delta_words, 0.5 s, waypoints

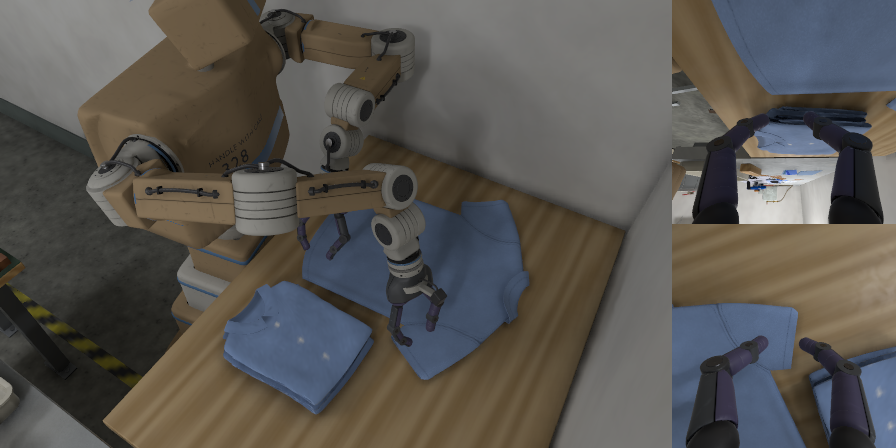R 138 860 506, 20 93 -30, -83 0 -56, 36, tips 0 -27 146, 0 26 147. L -54 860 711, -23 88 -42, 88 0 -48, 40, tips 0 31 146, 0 -25 146. Base. Camera 1744, -1 74 67, 100 2 0

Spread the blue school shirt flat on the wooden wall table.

R right 7 down 63 near 2 tipnear 1 cw 3 close 1t500501500i500500500 L left 10 down 63 near 18 tipaway 3 tipright 2 close 5t500495500i500499500 B500500500
